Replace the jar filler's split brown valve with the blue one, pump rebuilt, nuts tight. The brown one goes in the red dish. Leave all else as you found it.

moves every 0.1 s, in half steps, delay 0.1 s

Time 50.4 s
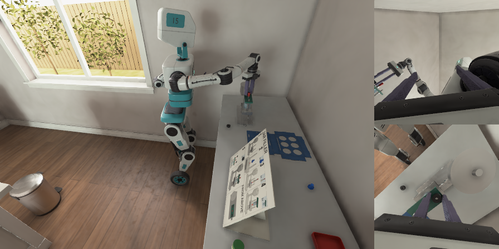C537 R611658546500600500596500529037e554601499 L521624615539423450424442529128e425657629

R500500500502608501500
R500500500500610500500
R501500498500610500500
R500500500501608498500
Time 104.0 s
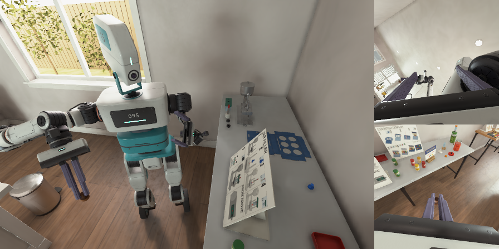C537 R420625315540571443418500443012e323604362 L483624407462423449508442581128e472657503

B567504567
B565504564
B563503561
B560503559
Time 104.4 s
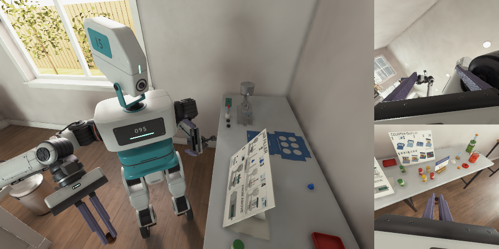C537 R449625291550571451429500429012e342604325 L495624392471423443494442581128e468657488

B557503556
B553503552
B549502548
B545502545
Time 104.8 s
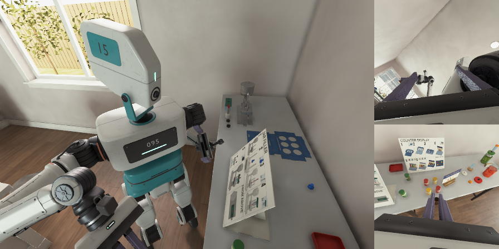C537 R481625272557571460442500418012e371604287 L510624380481423439480442579128e466657469

B541501541
B536501536
R497500501 B531501530
B526501525
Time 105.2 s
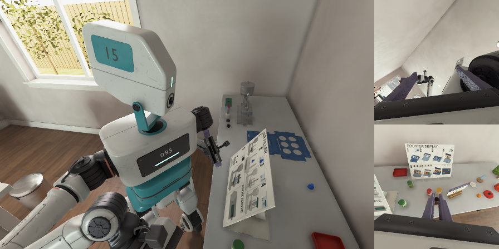C537 R506625263562571467453500412012e396604263 L521624373489423437471442576128e467657455

B521500521
B516500516
R497498501 B511500511
B506500505
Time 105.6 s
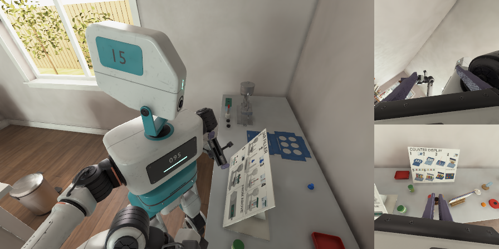C537 R518625259564571471458500409012e409605252 L527624370493423437467442574128e468657448

B501500503
L498500499 B499500508
B500500516
B501500524
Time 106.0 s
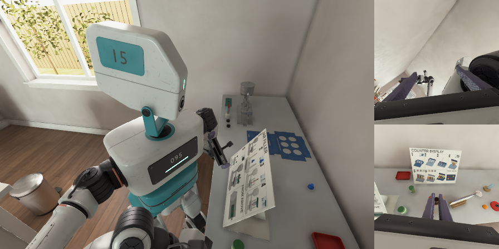C537 R521625260565571472461500408012e414605249 L527624371494423437464442574128e467657447

R503502499 L502500501 B501500531
B500500538
B500500545
R502500501 B500500552
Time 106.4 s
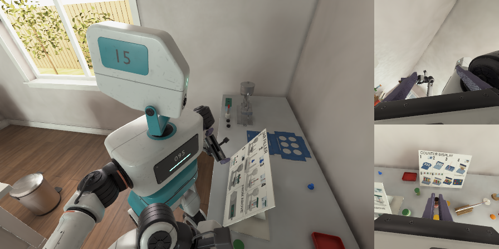C537 R534625268567571480471500404012e429605245 L527624379502423436456442569128e458657447

B500500558
B500500563
B500500568
B500500572
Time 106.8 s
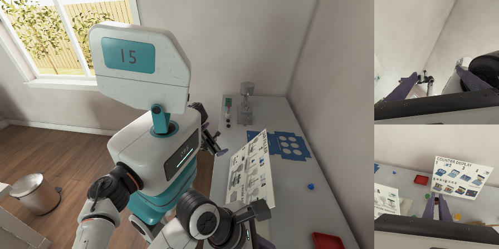C537 R551625281570571491488500401012e448604241 L526624389512423437445442561128e448657446

B500500575
B500500578
B500500580
B500500581
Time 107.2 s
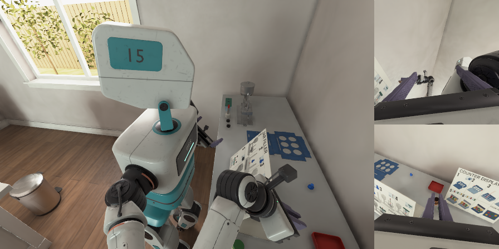C537 R571625304570571508511500401012e479604241 L521624404526423442433442546128e432657441

B500500582
B500500582
B500500580
B500500578
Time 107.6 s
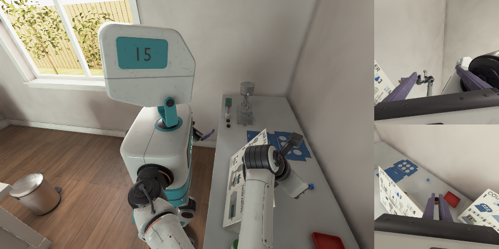C537 R586625337565571527538500408012e519604253 L510624419542423452423442526128e413657429

B500500576
B500500573
B500500569
B500500564
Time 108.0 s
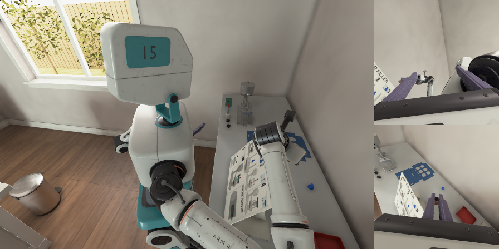C537 R591625363558571539556500417012e540604265 L501624427550423461419442510128e405657419

B500500559
B500500553
B500500547
B500500540
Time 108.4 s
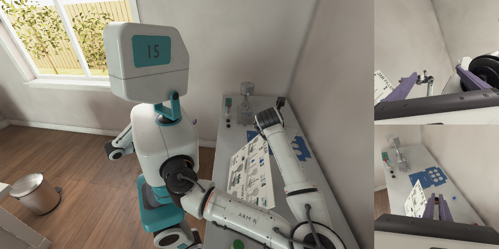C537 R591625386550571549570500428012e559604281 L491624433556423470419442495128e398657408

B500500533
B500500526
R501500498 B500500518
B500500510
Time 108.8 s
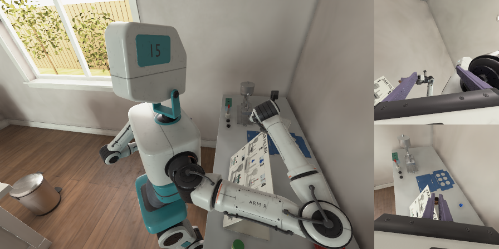C537 R590625398546571554576500435012e568604291 L485624436559423476419442488128e395657401

R499500497 L501500498
hold
hold
hold
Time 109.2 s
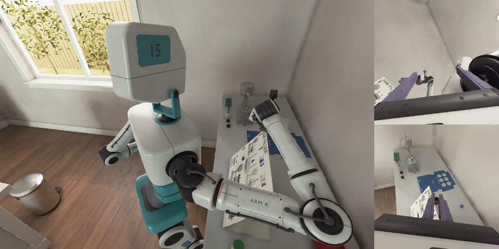C537 R589625399545571554577500436012e569605293 L485624436559423477419442487128e394657400

R510516476498508503500
R522534450497516508500
R530548429495520511500
R534556418494526513500
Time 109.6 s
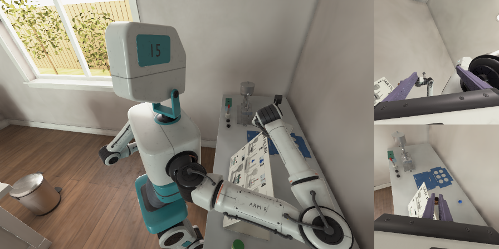C537 R592630392546573550572502430012e567606289 L485624436559423477419442487128e394657400

R537560413494528513500
R537560413495528511500
R537558413495528509500
R536558412495530509500
